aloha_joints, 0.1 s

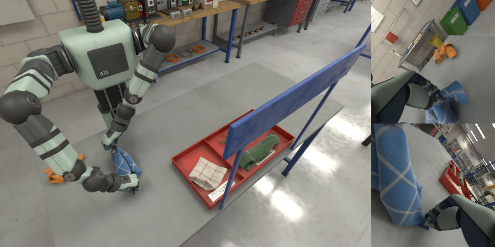R joints 101 20 16 80 -19 -26 -93, 504 -143 25, 0 0 -100, 8 100 0, 0, tips 13 30 106, 18 42 105, 4 41 107, -11 38 102. L joints 113 -9 44 109 2 8 -66, 329 -139 106, 0 -1 -100, -3 100 -1, 0, tips 13 -30 105, 17 -42 105, 5 -42 105, -10 -38 102. Torso joints 836. Base. Camera 922 -155 770, -58 39 -72, 57 82 -1
[1.980, -0.163, 0.768, 1.904, 0.044, 0.140, -1.151, 0.00, 0.013, -0.030, 0.105, 0.017, -0.042, 0.105, 0.005, -0.042, 0.105, -0.010, -0.038, 0.102, 1.757, 0.343, 0.273, 1.397, -0.335, -0.462, -1.621, 0.00, 0.013, 0.030, 0.106, 0.018, 0.042, 0.105, 0.004, 0.041, 0.107, -0.011, 0.038, 0.102, 0.836, 0.000, 0.000, 0.000]

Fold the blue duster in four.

[1.980, -0.163, 0.768, 1.904, 0.043, 0.140, -1.151, 0.00, 0.017, -0.060, 0.090, 0.016, -0.025, 0.097, 0.004, -0.033, 0.100, -0.010, -0.039, 0.102, 1.794, 0.352, 0.260, 1.429, -0.335, -0.471, -1.622, 0.00, 0.017, 0.065, 0.089, 0.016, 0.022, 0.096, 0.004, 0.029, 0.100, -0.011, 0.038, 0.102, 0.836, 0.000, 0.000, 0.000]
